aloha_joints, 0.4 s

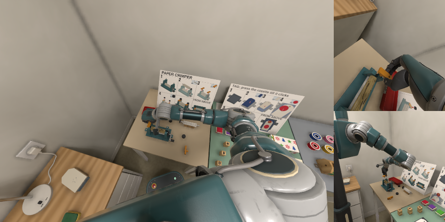R joints 39 40 -71 107 35 -48 7, 470 -13 130, 16 -7 -99, 52 85 2, 13, tips 15 32 124, 24 61 125, 7 60 125, -10 41 57, -21 41 51. Torso joints 871. Base. Head -17 57. Camera 120 -23 779, 52 -16 -84, -29 -96 0
[0.675, 0.700, -1.244, 1.875, 0.609, -0.834, 0.122, 0.14, 0.015, 0.032, 0.124, 0.024, 0.061, 0.125, 0.007, 0.060, 0.125, -0.010, 0.041, 0.057, -0.021, 0.041, 0.051, 0.871, 0.000, 0.000, 0.000, -0.294, 1.000]

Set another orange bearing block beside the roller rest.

[0.753, 0.982, -1.304, 1.911, 1.161, -0.707, -0.320, 0.00, 0.017, 0.048, 0.119, 0.022, 0.054, 0.122, 0.006, 0.052, 0.121, -0.010, 0.042, 0.056, -0.022, 0.042, 0.051, 0.871, 0.000, 0.000, 0.000, -0.293, 0.999]
